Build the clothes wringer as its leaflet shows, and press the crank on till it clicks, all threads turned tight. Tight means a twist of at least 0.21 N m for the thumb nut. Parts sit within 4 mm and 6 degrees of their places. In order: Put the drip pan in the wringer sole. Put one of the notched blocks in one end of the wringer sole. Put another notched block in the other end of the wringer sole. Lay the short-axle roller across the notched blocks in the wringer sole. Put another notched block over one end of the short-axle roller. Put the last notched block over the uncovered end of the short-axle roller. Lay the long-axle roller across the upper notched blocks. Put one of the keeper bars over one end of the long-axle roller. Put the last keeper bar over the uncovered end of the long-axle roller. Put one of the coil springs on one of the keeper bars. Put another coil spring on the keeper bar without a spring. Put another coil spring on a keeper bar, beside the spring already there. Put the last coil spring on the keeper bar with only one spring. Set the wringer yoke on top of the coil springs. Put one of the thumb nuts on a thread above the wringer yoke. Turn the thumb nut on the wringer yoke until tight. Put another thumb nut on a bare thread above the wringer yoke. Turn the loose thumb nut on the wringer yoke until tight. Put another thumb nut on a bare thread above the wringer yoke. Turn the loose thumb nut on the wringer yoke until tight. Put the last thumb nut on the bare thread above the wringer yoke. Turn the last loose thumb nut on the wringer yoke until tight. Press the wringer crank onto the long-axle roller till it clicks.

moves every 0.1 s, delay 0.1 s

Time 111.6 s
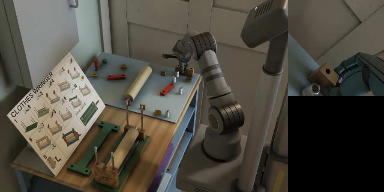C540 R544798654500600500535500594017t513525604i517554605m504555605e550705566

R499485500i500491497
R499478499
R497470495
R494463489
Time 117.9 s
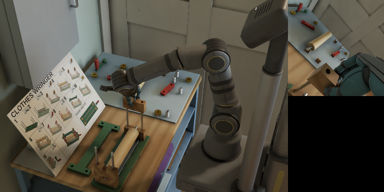C540 R487758550500600502539498592017t512525604i517554605m504555605e554686524

R499529501500501499500
R499541501
R500551501
R500554500500501499500e474510510
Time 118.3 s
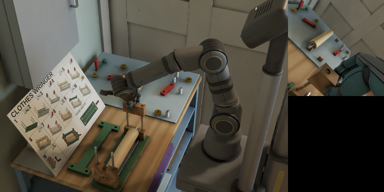C540 R487764550501600502540498592017t512525604i517554605m504555605e551687524

R500549500
R500542500
R500529501
R501518501
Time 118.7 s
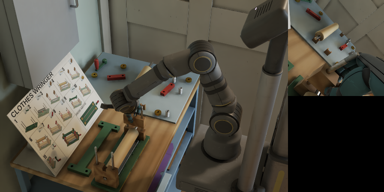C540 R487780550502600502540497591017t512525604i517554605m504555605e543690527

R500508501
hold
hold
hold
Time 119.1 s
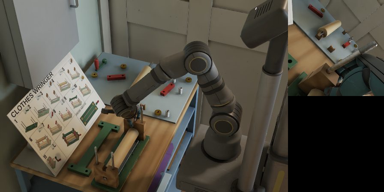C540 R487785550501600502541497591018t512524604i518554605m504555605e541691528

Rt501506499i500495499m500498499
Rt500499500i500499500m500499500
R500497500i500501500m500501500
R500492500t500499500i500502500m500502500
R500483501t500499500i500503500m500503500
R500474502500498499500t500498500i500503500m500503500
R500465506500495500500t500491500i500508500m500508500
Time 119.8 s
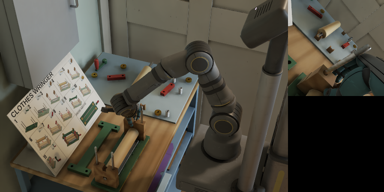C540 R487782550502600502540497591022t512522604i518557605m504558605e542691527

R500458510500489500500t500486500i500513500m500513500
R501456517499482500500t501485500i500514500m500514500
R502459523499475500500i500510500
R502468530500469500500
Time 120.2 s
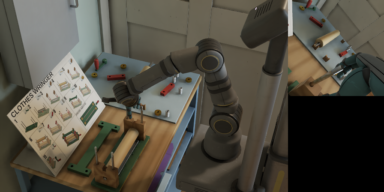C540 R487770553501600502529498596050t512509605i518571606m503571605e550688526

R502479535500465500500t500497500
R502491539500462500500
R502501541500461500500
R502508543500461500500
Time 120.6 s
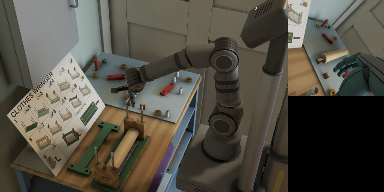C540 R488763564501600501493499600057t513504605i518574606m504574605e561685523

R502513545500461500500
R503516549499461500500
R503518551499462501500
R503517552499465501500
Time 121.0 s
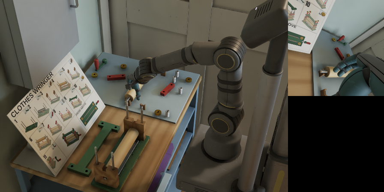C540 R488767577501600500454500589057t513504605i518574606m504574605e565684523

R503516550500470501500
R502515550501473501500
R502516555502474501500e484510541
R503519561502473501500
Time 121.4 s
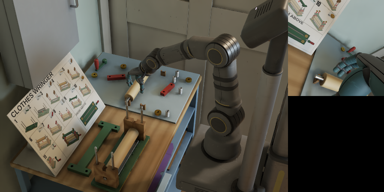C540 R489772592501600499428501569057t513504605i518574606m504574605e561685529

R503523568501474501500
R503526573500476502500
R502529571500480502500
R502531565500485501500
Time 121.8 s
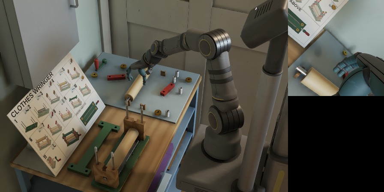C540 R490779612501600500412501548057t513504605i518574606m504574605e557691547

R502530551500490501500
R502526536
R501519521
hold
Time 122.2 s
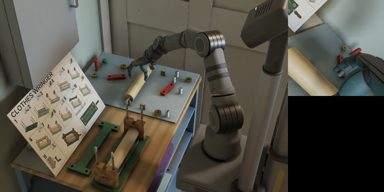C540 R491788628500600499408500538057t513504605i518574606m504574605e556702564

hold
hold
hold
hold
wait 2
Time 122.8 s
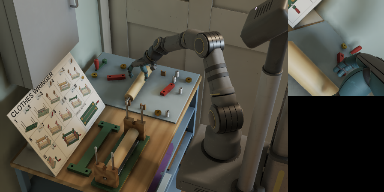C540 R491790629499600500407500538057t513504605i518574606m504574605e556704567

R499500499
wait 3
Rm500499500
R500503500t500502500i500499500
R500508499t500507500i500496500m500498500
R500516499t500502500i500499500m500499500
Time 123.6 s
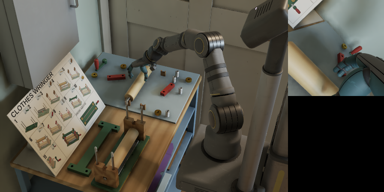C540 R491790629499600500407500538056t513504605i518574605m504573605e556704567

R500522499t500507500i500496500m500497500
R499523500t500498500i500501500m500501500
R500521500m500501500
Rm500501500
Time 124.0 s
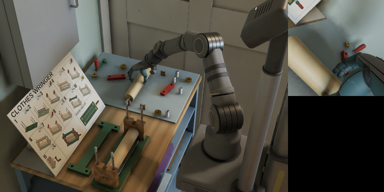C540 R491796629500600500407500538049t513510605i518570606m504572605e556707569

R500507500
hold
hold
hold
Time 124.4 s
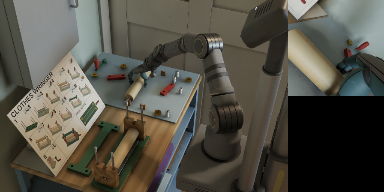C540 R491799629499600500407500538053t513507605i518572606m504573605e556708570

R500500500t500502500i500498500m500497500
Rt500505500i500496500m500495500
Ri500496500m500495500
Rt500504500i500495500m500495500
Rt500504500i500495500m500495500
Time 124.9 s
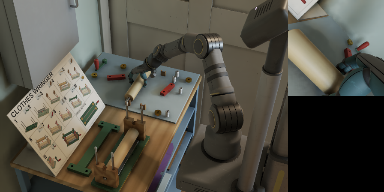C540 R491799629499600500407500538045t513510605i518569606m504568605e556708570

Rt500504500i500495500m500495500
Rt500504500i500495500m500495500
Rt500499500i500494500m500499500
Rt500507499i500496499m500498499
Rt501515497i500492498m500495498
R500499500t502522495i500488497m500493498
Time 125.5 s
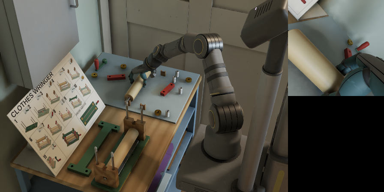C540 R491799629499600500407500538038t513512605i518563606m504564605e556708570

R500496500
R499491499t501521495i499486497m500492498
R495481497
R489471492
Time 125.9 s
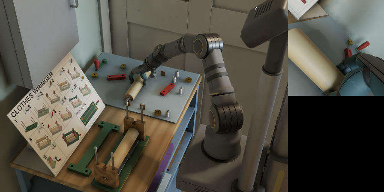C540 R491799629500600500407500538035t513515604i518562605m504563605e556708570

R480462483
R470455473
R461454460
R456455450
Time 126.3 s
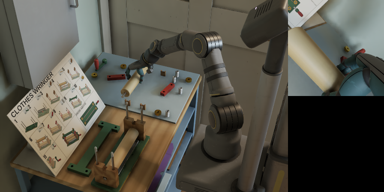C540 R486790625499600500407500538035t513515604i517562605m503563605e554703565

R455457441
R459459434
R465460429
R471461425500501500500
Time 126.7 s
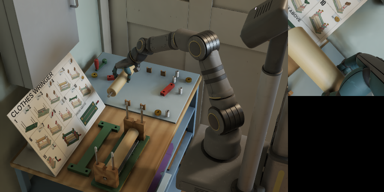C540 R473777609500600500407500538035t513515604i517562605m503563605e549696552

R479462423
R486463421
R493464419
R499465418
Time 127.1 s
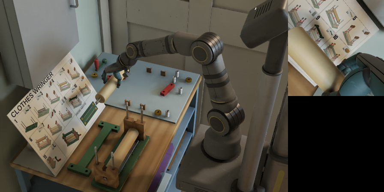C540 R465766586500600500408500539035t513515604i517562605m503563605e551689538

R505466418
R510468418
R515470418
R519474418
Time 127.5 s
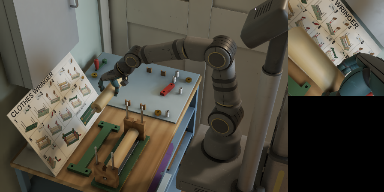C540 R465756561499600500408499539035t513515604i517562605m503563605e560685526

R521483421
R522495425
R521513436
R518528448
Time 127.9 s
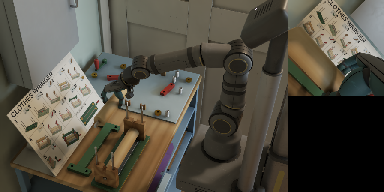C540 R471750536499600500408499539035t513515604i517562605m503563605e572684518

R513542464
R508548477500501500500
R504548489
R502542495
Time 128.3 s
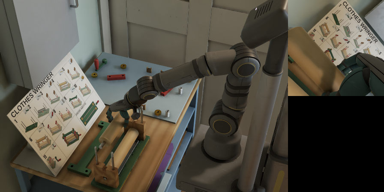C540 R475760522500600501408499539035t513515604i517562605m503563605e574685515

R501532498499500500500
R501522499
R501512500
hold
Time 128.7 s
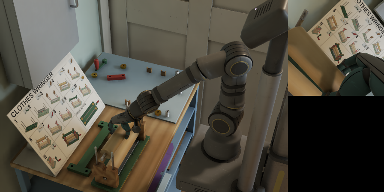C540 R476772521499600500408499540035t513515604i517562605m503563605e568685517

R500501500
hold
hold
hold
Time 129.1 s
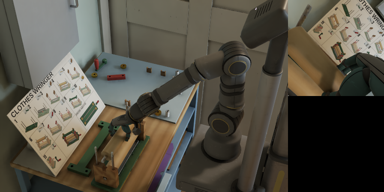C540 R476774521499600500408499539035t513515604i517562605m503563605e568685517

hold
hold
R500499502
R500499503
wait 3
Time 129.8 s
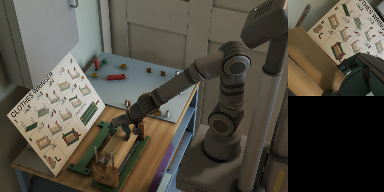C540 R476774521499600500408499539035t513515604i517562605m503563605e567685517

hold
R500501499503499498500
R499504498505499497500
R499506498505499497500
R499506500
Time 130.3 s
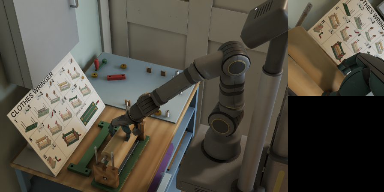C540 R476774521501600502408500539035t513515604i517562605m503563605e567685517

R499507500
R500509501
R500514501
R500518501
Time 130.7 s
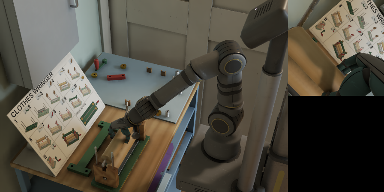C540 R476777521502600505408500539035t513515604i517562605m503563605e564685519

R500518501
R500515500
R500509500
hold
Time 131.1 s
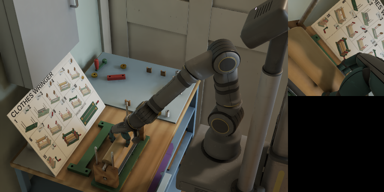C540 R476783521502600505408500539035t513515604i517562605m503563605e560685521

hold
hold
hold
R500500501500499500500t501515497i500489498m500493498
Rt500505500i500496500m500498500
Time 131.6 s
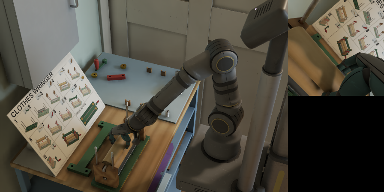C540 R476784521502600505408500539035t513515604i517562605m503563605e558685522

R500496501t500499500i500501500m500501500
R500491501t500499500i500501500
R500482504t500499500i500502500m500502500
R501473509499501499500t500499500i500502500m500502500
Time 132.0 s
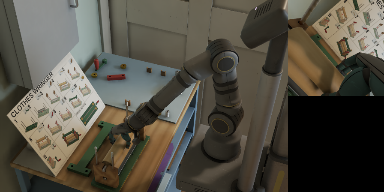C540 R476783521502600505407500538040t513512605i517565606m503565606e559685521

R502466521498502499500t500496500i500505500m500506500
R504463534496502497500t500494500i500507500m500507500
R507466551493503496500t500495500m500505500
R510473566490504495500i500503500
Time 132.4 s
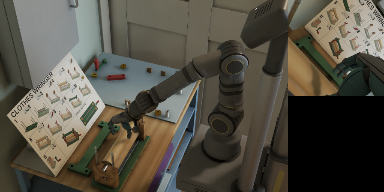C540 R477773527504600503408503540050t513508605i517571606m503571606e566685518

R513483577489504494500
R517493584488505494500
R521504585489505494500
R524512585490505496500
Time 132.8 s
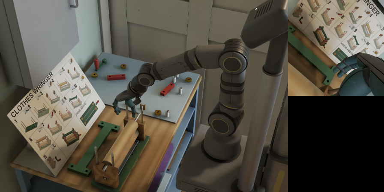C540 R481768549510599491411513543053t513506605i518572606m503572606e568684520

R528519584492506498500
R532524582493506500500
R536527580495506503500
R540528578497506505500
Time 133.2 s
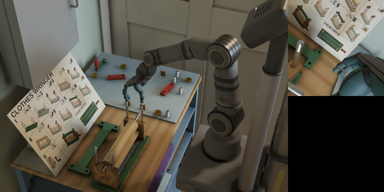C540 R490773574511597480414520547053t513506605i518572606m503572606e561685528

R544528576499506508500
R547528574501507510500
R550530570502507512500
R551531566503507512500e506517547
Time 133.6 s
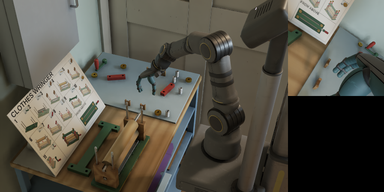C540 R502782597502597477416514552053t513506605i518572606m503572606e557688539

R548532558503506512500
R542531549502505510500
R532528536502504508500
R522523524501503505500
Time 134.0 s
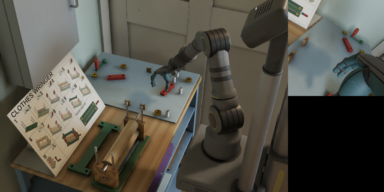C540 R516792615489597480418503558053t513506605i518572606m503572606e559693553

R512515513
hold
hold
hold
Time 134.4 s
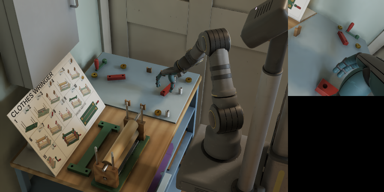C540 R521796619485597480420500559053t513506605i518572606m503572606e560697560

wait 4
R500499499
hold
hold
hold
R499502500t500503500i500498500m500497500
R499505500t500509500i500493500m500491500
R499510500t500501500i500499500m500499500
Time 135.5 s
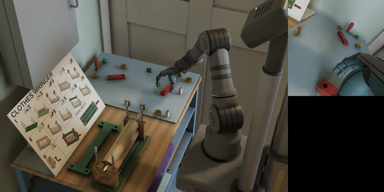C540 R521796619485597481420500560053t513507605i518572606m503572606e560697559

R500513500t500507499i500497499m500498499
R500514500t500501500i500498500m500497500
R500512500t500504500i500495500m500495500
Rt500504500i500495500m500495500
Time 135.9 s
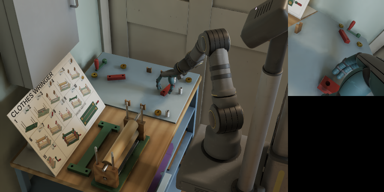C540 R521800619485597480420500559041t513513604i517567605m503567605e560699561

Rt500502500i500499500m500499500
Rt501510499i500494499m500497499
Rt501517496i500489498m500494498
Rt501520495i500487497m500492498
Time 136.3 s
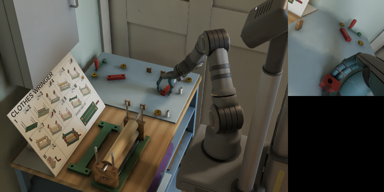C540 R521802619485597481420500559033t513517604i517563605m503563605e560700563

Rt499494501i500503501m500501501
Rt499489502
Rt500494502i500502501m500502501
Rt501505499i500496499m500498499
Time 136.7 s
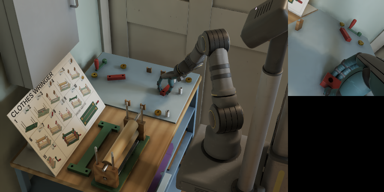C540 R521802619485597481420500560026t513521604i518560605m503560605e560700563

Rt501513497i500491498m500496499
Rt501514497i500491498m500495499
hold
Ri500494499m500497500
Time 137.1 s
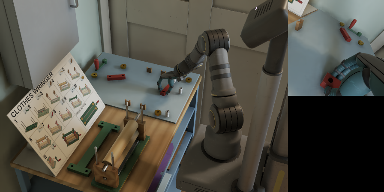C540 R521802619485597481420500559019t513526603i518556604m503558604e560700563

Ri500493498m500496499
Rt501510497i500492498
hold
hold
